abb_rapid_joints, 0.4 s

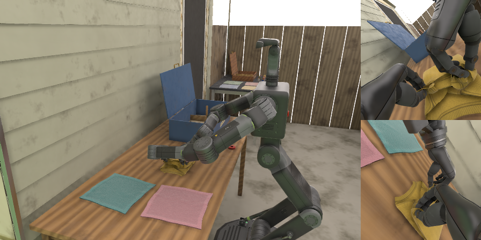R joints 65 -13 -94 77 26 -88 79, 414 180 838, 4 -15 -99, 98 21 0, 0, tips 16 42 123, 21 56 125, 4 56 125, -12 51 122, -27 53 109. L joints 54 40 -64 59 134 -63 -93, 528 182 838, 7 -45 -89, -13 88 -45, 0, tips 16 -42 123, 21 -57 126, 4 -56 126, -12 -51 122, -28 -53 110. Torso joints 320. Base. Camera -62 1545 1572, 33 -89 -31, -94 -35 1
T_ROB_R: MoveAbsJ [64.9,-13.1,-94.1,76.9,26.2,-88.1,78.5], vmax, fine, tool0;
T_ROB_R: g_MoveTo 0.0;
T_ROB_R: Set_thumb [16.0,42.3,123.1];
T_ROB_R: Set_index [20.9,56.5,125.2];
T_ROB_R: Set_middle [3.8,55.8,124.5];
T_ROB_R: Set_ring [-12.4,50.9,121.5];
T_ROB_R: Set_little [-27.3,53.3,109.1];
T_ROB_L: MoveAbsJ [53.9,40.1,-64.2,58.6,133.5,-62.9,-93.3], vmax, fine, tool0;
T_ROB_L: g_MoveTo 0.0;
T_ROB_L: Set_thumb [15.8,-41.6,123.2];
T_ROB_L: Set_index [20.9,-56.7,125.6];
T_ROB_L: Set_middle [4.3,-56.4,125.7];
T_ROB_L: Set_ring [-12.5,-50.9,121.6];
T_ROB_L: Set_little [-27.8,-52.5,109.6];
Set_torso [319.5];
Set_base [0.0,0.0,0.0];

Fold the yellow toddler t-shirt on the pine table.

T_ROB_R: MoveAbsJ [63.6,-13.8,-92.9,75.9,24.6,-88.3,77.4], vmax, fine, tool0;
T_ROB_R: Set_thumb [15.9,48.3,120.7];
T_ROB_R: Set_index [20.4,51.1,123.4];
T_ROB_R: Set_middle [4.0,54.4,123.7];
T_ROB_R: Set_ring [-12.5,51.6,121.5];
T_ROB_R: Set_little [-27.3,53.9,109.1];
T_ROB_L: MoveAbsJ [53.5,40.0,-63.7,57.6,134.1,-63.6,-94.5], vmax, fine, tool0;
T_ROB_L: g_MoveTo 0.2;
T_ROB_L: Set_thumb [15.8,-49.0,120.5];
T_ROB_L: Set_index [20.5,-49.9,123.3];
T_ROB_L: Set_middle [4.4,-53.0,124.3];
T_ROB_L: Set_ring [-12.5,-51.3,121.6];
T_ROB_L: Set_little [-27.7,-53.0,109.6];
Set_base [-0.2,0.0,0.0];
